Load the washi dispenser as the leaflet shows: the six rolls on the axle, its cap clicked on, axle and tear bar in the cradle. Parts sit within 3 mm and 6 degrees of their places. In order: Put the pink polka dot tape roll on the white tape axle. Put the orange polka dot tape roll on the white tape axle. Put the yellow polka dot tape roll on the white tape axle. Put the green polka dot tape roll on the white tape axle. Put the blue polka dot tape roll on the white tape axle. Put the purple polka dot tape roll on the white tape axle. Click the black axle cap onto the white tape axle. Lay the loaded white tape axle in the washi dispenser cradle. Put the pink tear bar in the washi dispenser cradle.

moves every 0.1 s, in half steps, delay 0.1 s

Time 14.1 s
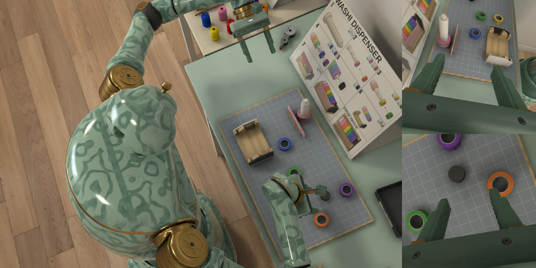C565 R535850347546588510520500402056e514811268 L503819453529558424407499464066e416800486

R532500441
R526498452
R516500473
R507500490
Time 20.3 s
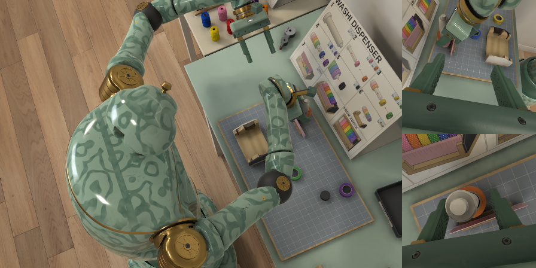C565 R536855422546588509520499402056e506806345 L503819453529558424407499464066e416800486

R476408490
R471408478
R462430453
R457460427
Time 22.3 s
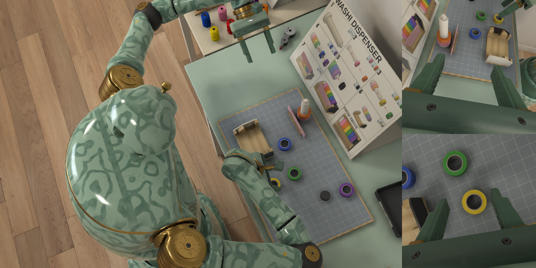C565 R508850365546588509520500402059e521810299 L503819453529558424407499464066e416800486

R496550493
R497554494
R497542497
R499524499
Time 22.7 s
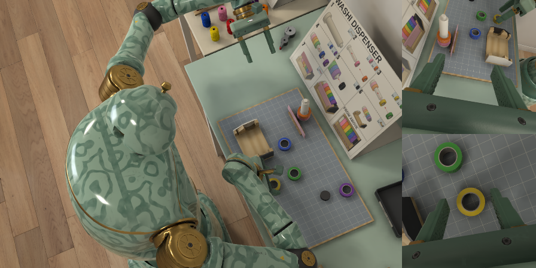C565 R508859365546588509520499402059e516818296 L503819453529558424407499464066e416800486

hold
hold
R497500500501500501468
hold
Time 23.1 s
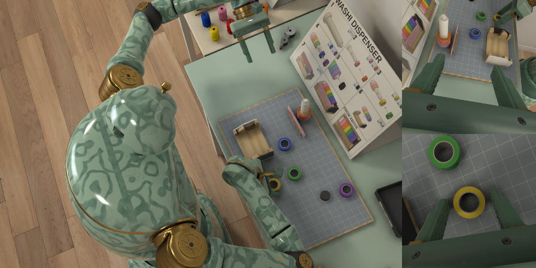C565 R508861364546588509520499402059e516819295 L503819453529558424407499464066e416800486

hold
R501498499
hold
R500498500
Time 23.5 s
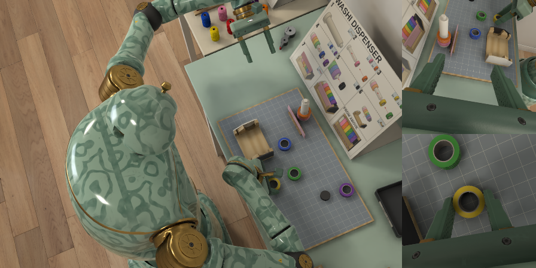C565 R508861364546589509520500402041e516819295 L503819453529558424407499464066e416800486

hold
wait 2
R508474520
R521450544e516474545
R529444567499500499500
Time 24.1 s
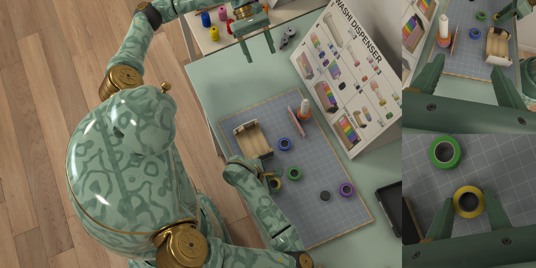C565 R509858367546588509520500402041e518816300 L503819453529558424407499464066e416800486

R534448578
R539448585
R537450587
R537450587
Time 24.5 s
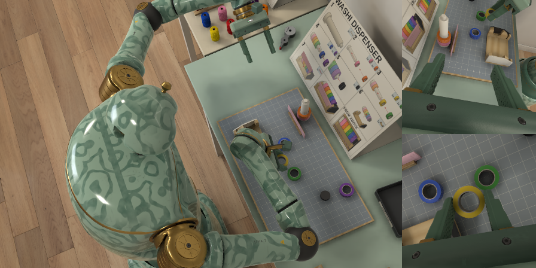C565 R517847384546589508519499402041e519809315 L503819453529558424407499464066e416800486

R537452587e486482569
R537452584
R536454580503500497500
R532460570
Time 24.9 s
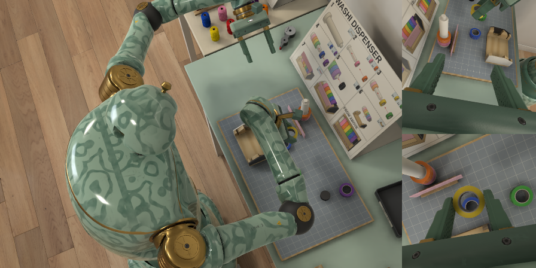C565 R525837402545589508519499402041e516804330 L503819453529558424407499464066e416800486

R525468557
R518476538
R511484523
R506492511
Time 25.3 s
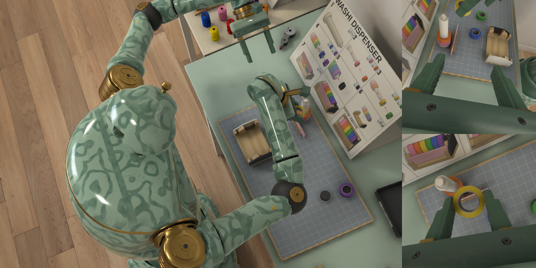C565 R529831412546589508519499402041e513800338 L503819453529558424407499464066e416800486

hold
hold
hold
R517500523
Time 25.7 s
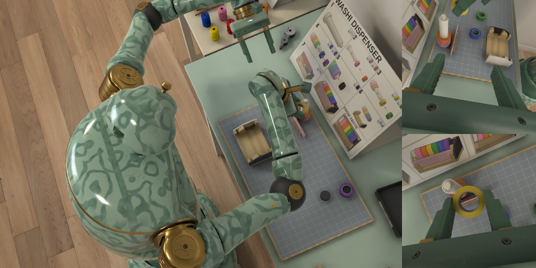C565 R530831413546588509519500402041e513800339 L503819453529558424407499464066e416800486

R531502546
R531506548
R522510534
R511516517
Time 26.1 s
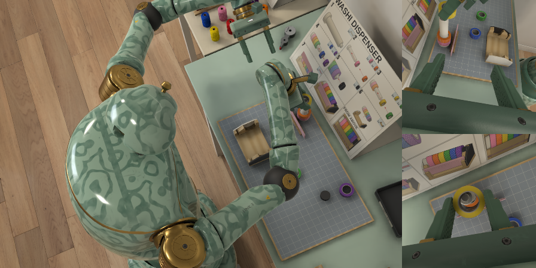C565 R535833422546589508519499402041e509798346 L503819453529558424407499464066e416800486

R503526506
R500550500
R499568499
R500572497
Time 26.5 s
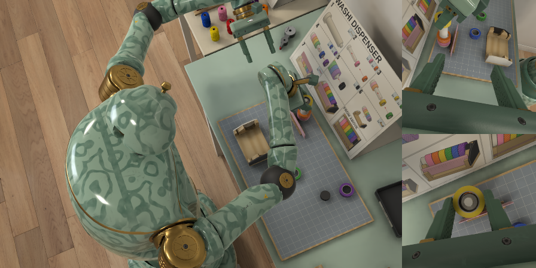C565 R536842422546588509519500402041e507802346 L503819453529558424407499464066e416800486

R499562499500498500515
R499538499
hold
hold
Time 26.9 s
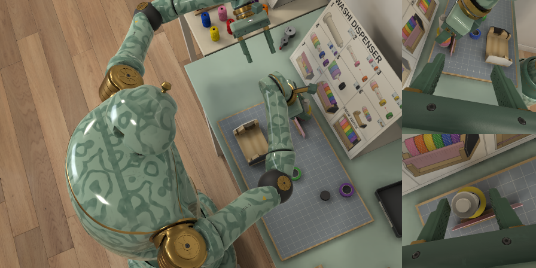C565 R536851422546588509520499402056e506806345 L503819453529558424407499464066e416800486

hold
hold
R490464498
R482428496
R476404487
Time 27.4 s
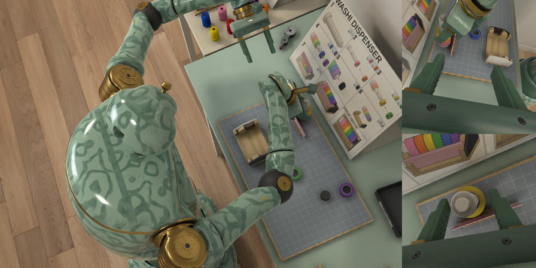C565 R535846422546588509520500402056e507804345 L503819453529558424407499464066e416800486

R473406473
R474438445
R477480416500502500500
R481518401
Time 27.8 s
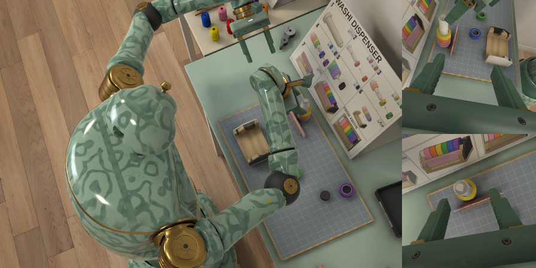C565 R529831414546588510520500402056e513802337 L503819453529558424407499464066e416800486

R486538399
R487548401
R487550401
R486552399
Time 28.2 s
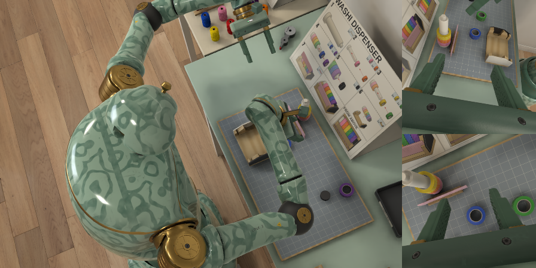C565 R527839394547588510520501402056e519809318 L503819453529558424407499464066e416800486

R486550402497500503503e498538407
R490544415
R491534433
R493520462
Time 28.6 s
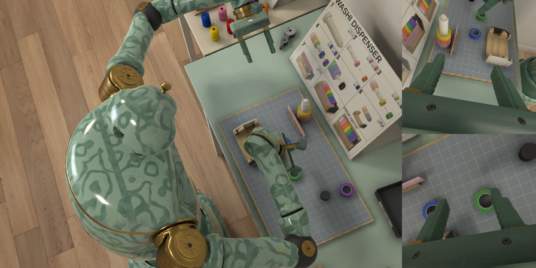C565 R524849375546588510520500402059e518816300 L503819453529558424407499464066e416800486

hold
hold
hold
hold
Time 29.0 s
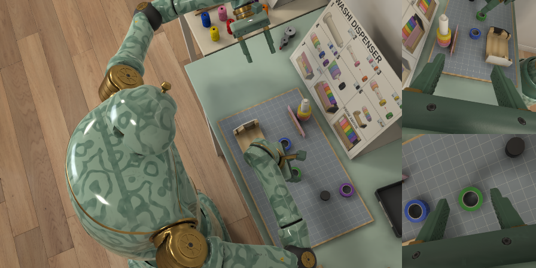C565 R524850372546588509520500402059e517816299 L503819453529558424407499464066e416800486

hold
R501526501
R503550503
R501556501
R500544500501500499500
